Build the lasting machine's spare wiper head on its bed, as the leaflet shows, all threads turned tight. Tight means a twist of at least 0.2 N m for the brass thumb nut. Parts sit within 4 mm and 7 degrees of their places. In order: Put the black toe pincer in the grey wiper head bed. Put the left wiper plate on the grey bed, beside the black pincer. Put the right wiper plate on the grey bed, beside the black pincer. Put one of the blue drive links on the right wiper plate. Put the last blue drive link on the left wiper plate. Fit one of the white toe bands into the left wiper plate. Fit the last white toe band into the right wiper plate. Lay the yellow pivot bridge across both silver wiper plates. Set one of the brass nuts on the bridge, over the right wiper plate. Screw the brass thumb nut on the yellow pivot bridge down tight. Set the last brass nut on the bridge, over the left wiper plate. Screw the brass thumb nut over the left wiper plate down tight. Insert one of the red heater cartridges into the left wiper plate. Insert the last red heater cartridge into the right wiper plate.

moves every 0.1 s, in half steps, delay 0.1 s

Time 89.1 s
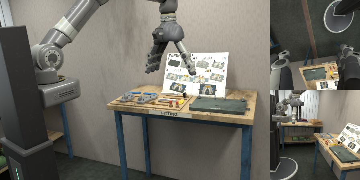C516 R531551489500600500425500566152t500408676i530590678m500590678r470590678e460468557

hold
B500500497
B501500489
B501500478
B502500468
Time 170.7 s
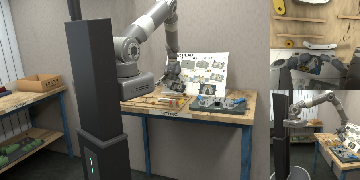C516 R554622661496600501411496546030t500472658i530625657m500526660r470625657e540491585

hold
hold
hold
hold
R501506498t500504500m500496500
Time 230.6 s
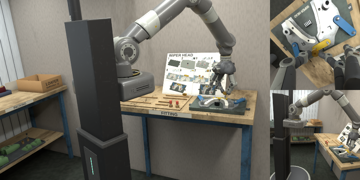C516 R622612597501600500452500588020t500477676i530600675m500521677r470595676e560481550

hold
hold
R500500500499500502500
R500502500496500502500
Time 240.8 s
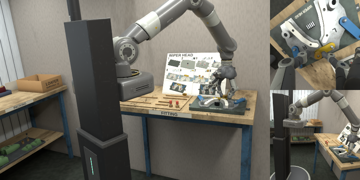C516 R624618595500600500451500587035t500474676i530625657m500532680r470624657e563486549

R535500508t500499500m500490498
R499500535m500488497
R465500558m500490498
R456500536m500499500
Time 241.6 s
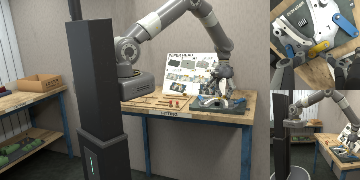C516 R617618598500600500452500588034t500467677i530625657m500524678r470625657e560483552

R510500440t500510498m500501500
R530500457t500505499
R530500498t500501500
R531500522t500498501
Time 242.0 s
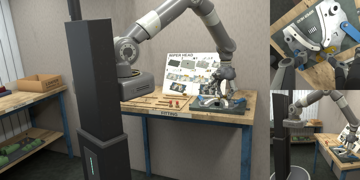C516 R620618591499600500452499587030t500475675i530625657m500528679r470625657e562483547

R541498521t500498500
R544500509t500498500m500492498
R535500508m500490498
R501500536m500488497
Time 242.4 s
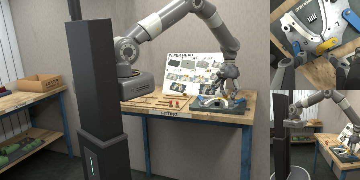C516 R628618595500600500452500588033t500473676i530625657m500530679r470625657e564488550

R467500559m500490498
R456500536m500498500
R463500495m500502501
R456502479m500504501
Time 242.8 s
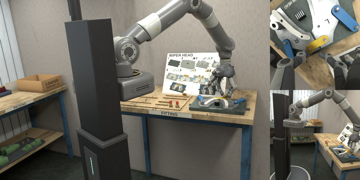C516 R622618601501600500451501587031t500467677i530625657m500522678r470625657e562486553

R452500481t500506499
R478500464t500509498
R512500441t500510498
R530500457t500505499
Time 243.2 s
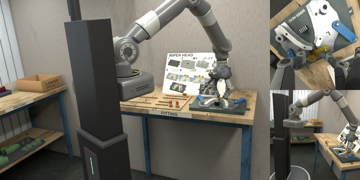C516 R618618593501600500452500588028t500473676i530625657m500525678r470625657e561481548

R531500496t500501500
R530500519t500498501
R540500523m500496499
R545500512t500498500m500492498
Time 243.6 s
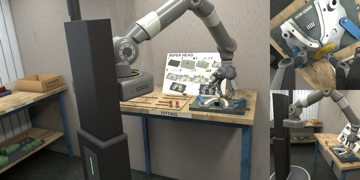C516 R624618595500600500451500587035t500474676i530625657m500533680r470625657e563486549

R535500508t500499500m500489498
R500500533m500488498
R465500558m500490498
R457500537m500499499
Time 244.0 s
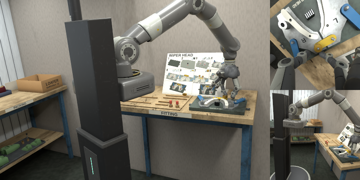C516 R624618601500600500452500588025t500473676i530625657m500522678r470625657e563489553

R465500495m500503500
R458502480m500504501
R454500483t500506499
R478500464t500508498
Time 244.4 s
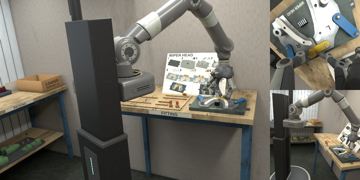C516 R617618598500600500452500588034t500467677i530625657m500524678r470625657e560483552

R510500440t500509498
R531500458
R532500499t500501500
R521500516t500499500
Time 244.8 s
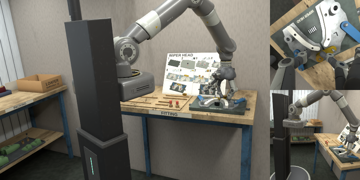C516 R620618591499600500451499587031t500475675i530625657m500529679r470625657e562483547

hold
Rm500493498
Rt500499500m500491498
R508500498m500489497
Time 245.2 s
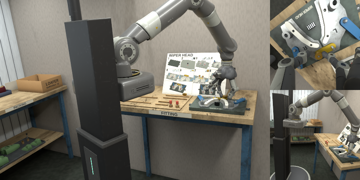C516 R621618593500600500451500587036t500473676i530625657m500532680r470625657e562484548

R518500505m500487497
R531498508m500486496
R538498508m500484496
R535500508m500483496
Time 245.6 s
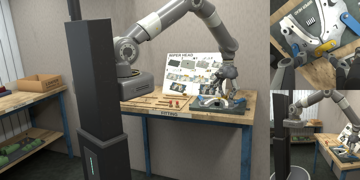C516 R626618595500600500452500587034t500473676i530625657m500531679r470625657e564487549

R503500533m500483496
R467500555
R456500536m500499500
R463500495m500508502
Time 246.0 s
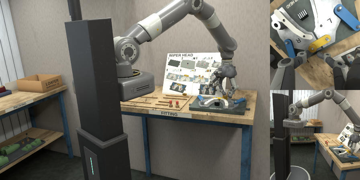C516 R623618602501600500452501587022t500470676i530625657m500515675r470625657e562488553

R458502480m500509503
R453502484t500506499m500507502
R477500466t500508499m500504501
R510500440t500509498
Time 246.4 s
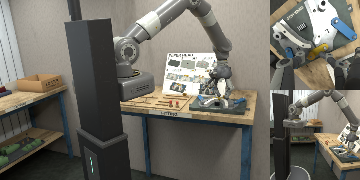C516 R616618597501600500452500588031t500470677i530625657m500524678r470625657e560482550

R531500456t500505499
R531500496t500501500
R531500522t500499500
R540500523m500496499
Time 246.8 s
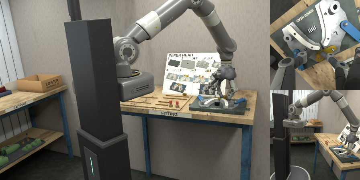C516 R621618593500600500451500587034t500474676i530625657m500532680r470625657e563484548

R543500511m500492498
R535500508t500499500m500489497
R502500534m500488497
R467500559m500490498
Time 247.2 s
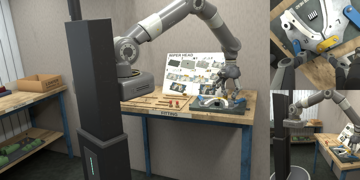C516 R628618596500600500452500588030t500473676i530625657m500526678r470625657e565489549

R455500537m500499500
R463500495m500503501
R459502479
R454500483t500507499
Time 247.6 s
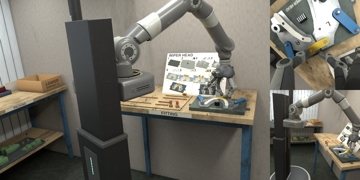C516 R620618599501600500452500588033t500467677i530625657m500524678r470625657e561485552

R478500464t500508498
R510500440t500509498
R530500457t500505499
R530500498t500501500
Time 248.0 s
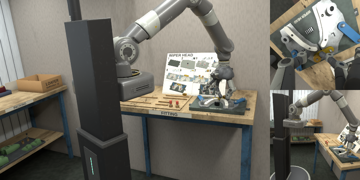C516 R619618590500600500452500588028t500474675i530625657m500526678r470625657e561482547

R531500522t500499501
R540500523
R543500511m500492498
R535500508t500499500m500490498
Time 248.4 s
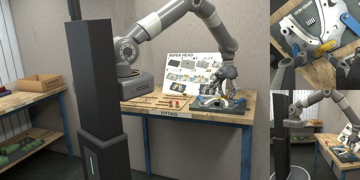C516 R626618595500600500451500587036t500473676i530625657m500533679r470625657e564487549

R502500534m500488498
R468500558m500490498
R456500536m500499500
R463500495m500503501
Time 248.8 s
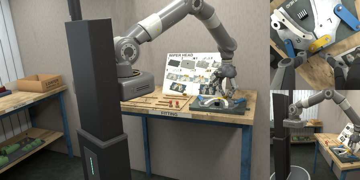C516 R623618602501600500451501587028t500470677i530625657m500521677r470625657e562488553

R458502480t500503499
R454500483t500507498m500502500
R478500464t500508498m500501500
R512500441t500509498
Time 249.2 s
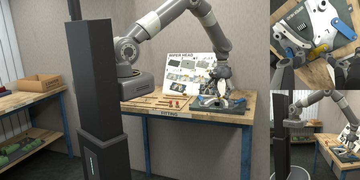C516 R616618596501600500452500587031t500471676i530625657m500525678r470625657e560482550

R530500457t500505499
R530500498t500501500
R529500521t500499500
R540500523m500496499
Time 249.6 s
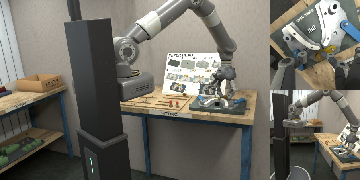C516 R621618593500600500451500587033t500475675i530625657m500531680r470625657e563484548

R545500512m500492498
R537500509t500499500m500490497
R502500534m500488497
R465500558m500491498
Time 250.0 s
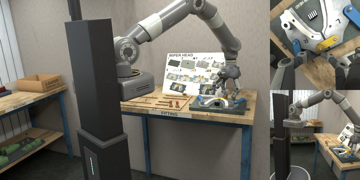C516 R627618597500600500452500588027t500473675i530625657m500524677r470625657e564489550

R456500536m500499500
R464500493m500503501
R456502479
R452502481t500506499
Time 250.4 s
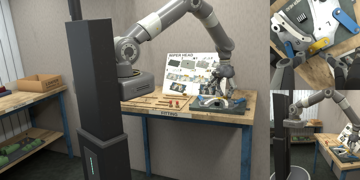C516 R620618599501600500451500587034t500467677i530625657m500524678r470625657e561485552

R475502465t500508499
R512500441t500509498
R530500457t500505499
R530500498t500501500
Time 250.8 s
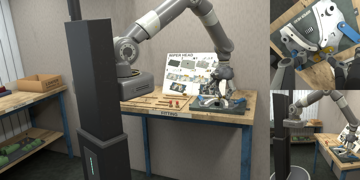C516 R619618590500600500452500588028t500474675i530625657m500526678r470625657e562482547

R531500522t500499501
R542500524
R547500511t500499500m500493498
R536500507m500490498
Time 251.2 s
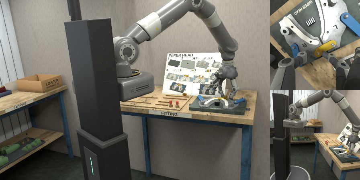C516 R626618595499600500451500587036t500473676i530625657m500533680r470625657e564488549

R500500533m500488498
R464500560m500492498
R457500537m500499500
R465500495m500503500
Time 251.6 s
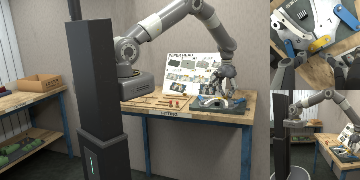C516 R623618602501600500452501587029t500469677i530625657m500521677r470625657e562488553

R457502482
R454502483t500506499
R473502464t500509498
R510498440t500510498
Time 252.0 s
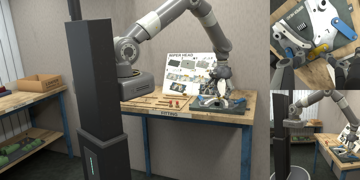C516 R616618596501600500452500587031t500470676i530625657m500525678r470625657e560482550

R531500458t500505499
R532500499t500501500
R521500516t500498500
Rm500497500
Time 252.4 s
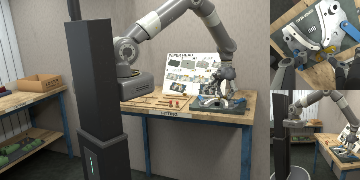C516 R620618592499600500451500587029t500475675i530625657m500528678r470625657e562483547

hold
Rm500495500
R516498508
R512492522m500493499
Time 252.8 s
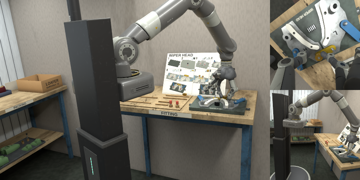C516 R620618592499600500451500587032t500473676i530625657m500528679r470625657e563484547

R512488534499498497500m500493499
R509490527501478498500m500492498
R499498509502456501500
R499498497503446502500m500501500
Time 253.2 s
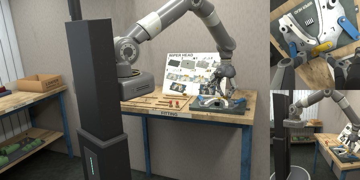C516 R622617597499600500436499577025t500473676i530625657m500521678r470625657e563485548

R501500498503444502500m500503500
R499502502503444502500
R499502502502444504500m500502500
R501504498501444503500
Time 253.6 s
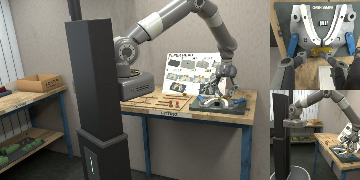C516 R621617597497600502410496543028t500473676i530625657m500524678r470625657e566487543

R502508501501448503500
R499510502502470501500
R500510500
R500504500500500500500
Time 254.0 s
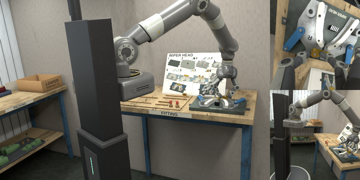C516 R621619597495600501402495519028t500473676i530625657m500524678r470625657e568490542

R500502500
hold
hold
Rt500503500m500497500
Rt500504500m500496500
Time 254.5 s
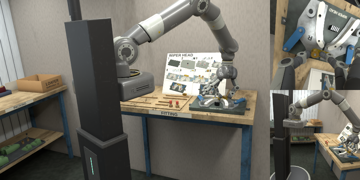C516 R621619597495600501402495519027t500473676i530625657m500524678r470625657e568490542

Rt500504500
Rt500504500m500496500
Rt500501500m500499500
Rt500512496i500496503m500482493r500496503
Rt500524489i500493506m500464482r500493506
Rt500532484i500493506m500454473r500492506
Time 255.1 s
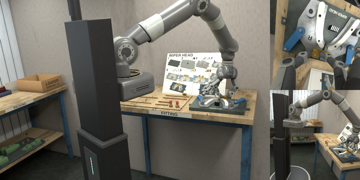C516 R621619597495600501402495519020t500477676i530622659m500520677r470622659e568490542

Ri500492506r500492506
Ri500492506m500455473r500492506
Ri500492506r500492505
Rt500531485i500492505r500492505
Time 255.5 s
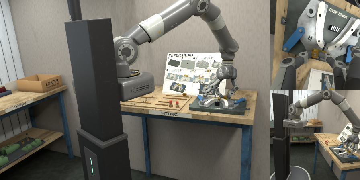C516 R622619597495600501402495519018t500478675i530613666m500519677r470613666e568490542

Ri500492505r500492505
R500498500500502500500i500492505r500492505
R500498500500516500500i500492505r500492504
R500498500500530500500i500492504r500492504
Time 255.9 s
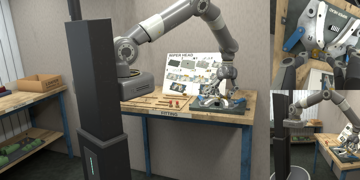C516 R622619597495600501402495521018t500478675i530604672m500520677r470603672e568490542

R500498500500536500500i500495502r500493504
R500498500500538500500
R500498500500538500500i500497501m500454473
R500498500500536500500
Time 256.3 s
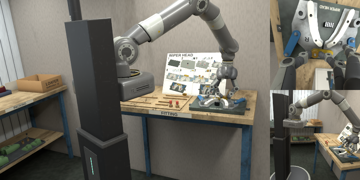C516 R622619597495600502411495545018t500478675i530597675m500520677r470596676e567489543

R500498500500530500500
R500498500500520500500
R500498500500516500500
R500498500500516500500
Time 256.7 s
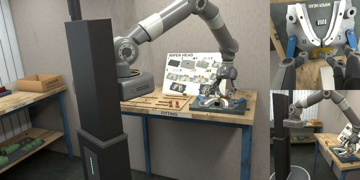C516 R622619597496600503420494560018t500478675i530595676m500520677r470595677e566488544

R499498502498516499500
R499498502498514499500
R499498502501510498500
hold
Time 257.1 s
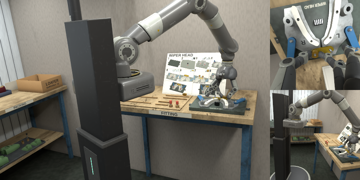C516 R621619596496600503426495567019t500478675i530595676m500520677r470595677e566487545

R501500503500504500500
hold
hold
R502498504t500524490m500464482
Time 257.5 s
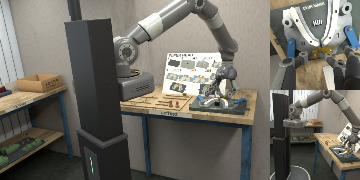C516 R621619596496600503427495568019t500478675i530595676m500520677r470595677e566487545

Rt500508497m500487495
Rt500499500m500501500
R502498504t500498500m500502500
Rt500497500m500502500
R499496502t500497500m500503500
R500488500t500495500i500514493m500505500r500515492
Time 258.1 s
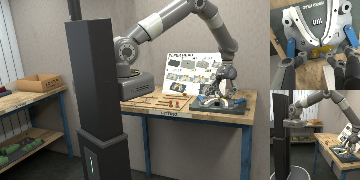C516 R622619597497600503427495568026t500474676i530595676m500523678r470595677e565487545

R499476502t500494500i500520489r500522487
R490462508t500497500i500522486r500522486
R475458520500498500500i500515489r500514490
R453470544500492500500i500511492r500509492
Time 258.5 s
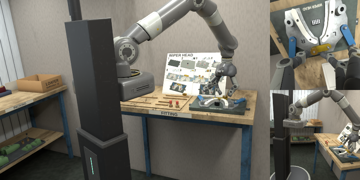C516 R620612598497600504427495568035t500469676i530616664m500528678r470616664e562482545

R433488564498486499500r500506495
R424498575497482498500i500503497r500504496
R420500577498482499500i500501499
R421500575498482499500i500503497r500501499
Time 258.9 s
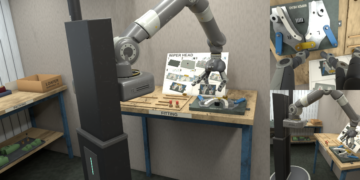C516 R605610612497600502420497560035t500469676i530622660m500528678r470624658e556479553

R421500575498480499500
R420500577498480499500
R421500575499482497500
R422504574499482497500
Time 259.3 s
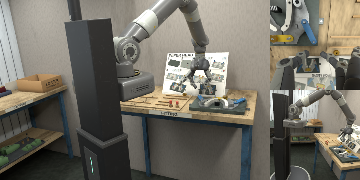C516 R587610629499600500412499547035t500469676i530622659m500528678r470625657e549478564

R427510570499482497500
R442526558500486500500
R458538540500492500500
R478538519
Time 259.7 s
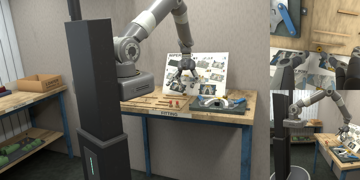C516 R573614643500600500407500537035t500469676i530622659m500528678r470625657e545482574

R494530506
R501516498
hold
hold
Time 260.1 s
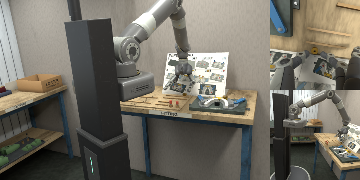C516 R571619644500600500407500536035t500469676i530622659m500528678r470625657e545485575

R500500500
R500502500
R501508498
R501514498500498500500
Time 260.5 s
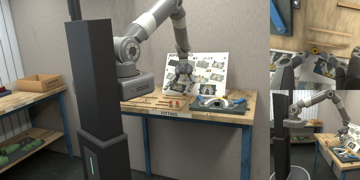C516 R571620644500600500407500536035t500469676i530622659m500528678r470625657e546485575

R501520498
R500522500
R500518500
R500510500
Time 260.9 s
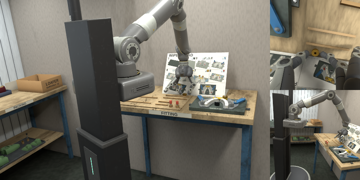C516 R571624644500600500406500535035t500469676i530622659m500528678r470625657e546488577

R500506500
hold
hold
hold
